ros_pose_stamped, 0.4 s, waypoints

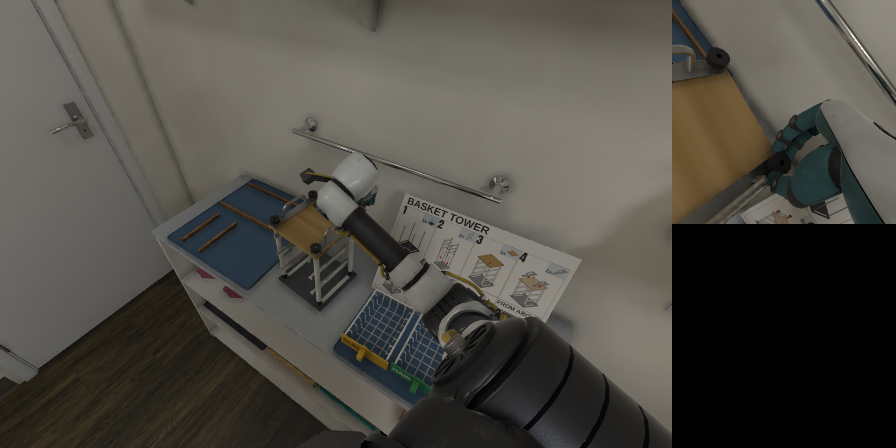R 462 -502 254, 0 0 -100, 59 -80 0, 18, tips 14 29 124, 24 62 125, 6 63 125, -10 42 56, -22 42 51. Base. Head -43 43. Camera 52 -61 786, 53 -50 -68, -68 -73 0
pose: {position: {x: 0.4618, y: -0.5015, z: 0.2545}, orientation: {x: 0.950, y: 0.313, z: 0.001, w: 0.001}}
gripper: {position: 0.0181}
thumb: {thumb_x: 0.0137, thumb_y: 0.0294, thumb_z: 0.1241}
index: {index_x: 0.0238, index_y: 0.0618, index_z: 0.1248}
middle: {middle_x: 0.0061, middle_y: 0.0632, middle_z: 0.1247}
ring: {ring_x: -0.0104, ring_y: 0.0424, ring_z: 0.0558}
little: {little_x: -0.0221, little_y: 0.0420, little_z: 0.0508}
base: {forward: 0.0000, left: 0.0000, turn_left: 0.000}
head: {pan: -0.751, tilt: 0.750}

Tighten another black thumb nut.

pose: {position: {x: 0.4608, y: -0.5032, z: 0.2550}, orientation: {x: 0.819, y: 0.574, z: 0.003, w: 0.002}}
gripper: {position: 0.0260}
thumb: {thumb_x: 0.0137, thumb_y: 0.0255, thumb_z: 0.1243}
index: {index_x: 0.0240, index_y: 0.0660, index_z: 0.1248}
middle: {middle_x: 0.0062, middle_y: 0.0673, middle_z: 0.1248}
ring: {ring_x: -0.0106, ring_y: 0.0426, ring_z: 0.0557}
little: {little_x: -0.0217, little_y: 0.0420, little_z: 0.0507}
head: {pan: -0.749, tilt: 0.748}
